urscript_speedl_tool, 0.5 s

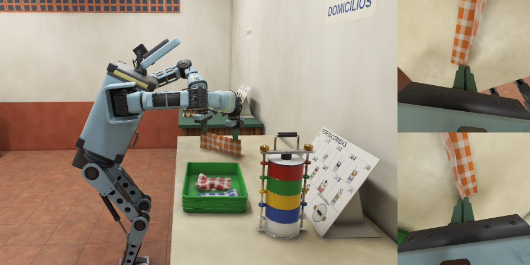R 203 474 1670, 9 99 11, 65 -14 74, 2. L 37 471 1815, 10 99 11, -66 15 -74, 2. Base. Camera 580, 0 25 97, 100 0 0

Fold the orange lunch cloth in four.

speedl(in_tool([0.001, -0.062, 0.051, -0.19, 0.00, 0.00]), a=5) # right
rq_move(249) # right
speedl(in_tool([-0.001, 0.063, 0.052, 0.20, 0.00, 0.00]), a=5) # left
rq_move(244) # left
set_base([0.000, 0.000, 0.000])
